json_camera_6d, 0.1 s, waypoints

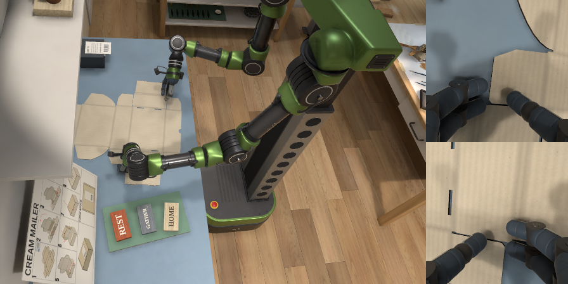R -217 -216 1627, -34 72 61, -24 -69 68, 19, tips 0 -19 146, 12 18 147, -12 16 146. L -364 78 1416, -48 27 84, -1 -96 29, 19, tips 0 18 145, 12 -18 147, -12 -18 146. Base. Camera 1313, 17 -52 -84
{"right": {"position": [-0.217, -0.216, 1.627], "rotation": [-0.908, -0.091, -0.409, -0.238, -0.692, 0.682], "gripper": 0.019, "thumb": [0.000, -0.019, 0.146], "index": [0.012, 0.018, 0.147], "middle": [-0.012, 0.016, 0.146]}, "left": {"position": [-0.364, 0.078, 1.416], "rotation": [-0.879, -0.129, -0.460, -0.014, -0.955, 0.295], "gripper": 0.019, "thumb": [0.000, 0.018, 0.145], "index": [0.012, -0.018, 0.147], "middle": [-0.012, -0.018, 0.146]}, "base": [0.000, 0.000, 0.000]}

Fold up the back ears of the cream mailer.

{"right": {"position": [-0.241, -0.229, 1.630], "rotation": [-0.907, -0.092, -0.410, -0.235, -0.697, 0.678], "gripper": 0.023, "thumb": [0.000, -0.019, 0.146], "index": [0.012, 0.018, 0.147], "middle": [-0.012, 0.024, 0.149]}, "left": {"position": [-0.351, 0.080, 1.418], "rotation": [-0.879, -0.129, -0.459, -0.014, -0.956, 0.294], "gripper": 0.019, "thumb": [0.000, 0.019, 0.145], "index": [0.012, -0.018, 0.146], "middle": [-0.012, -0.019, 0.146]}, "base": [0.000, 0.000, 0.000]}
